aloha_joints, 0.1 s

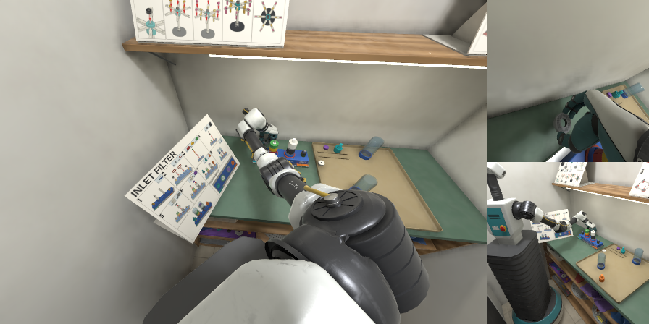R joints 38 25 48 -17 -82 81, 503 -569 44, 0 0 -100, -7 -100 0, 33, tips 15 22 124, 24 71 125, 6 69 125, -10 41 61, -22 40 55. Torso joints 392. Base. Head -38 50. Camera 60 -53 669, 49 -39 -78, -62 -79 1
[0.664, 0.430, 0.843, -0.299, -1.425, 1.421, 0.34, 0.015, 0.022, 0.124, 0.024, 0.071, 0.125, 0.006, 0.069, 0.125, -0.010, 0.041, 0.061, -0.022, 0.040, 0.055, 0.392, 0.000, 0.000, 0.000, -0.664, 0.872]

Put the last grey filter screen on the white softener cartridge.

[0.575, 0.497, 1.100, -0.219, -1.605, 1.383, 0.19, 0.015, 0.025, 0.124, 0.024, 0.069, 0.125, 0.006, 0.067, 0.124, -0.010, 0.041, 0.061, -0.021, 0.040, 0.055, 0.392, 0.000, 0.000, 0.000, -0.664, 0.872]
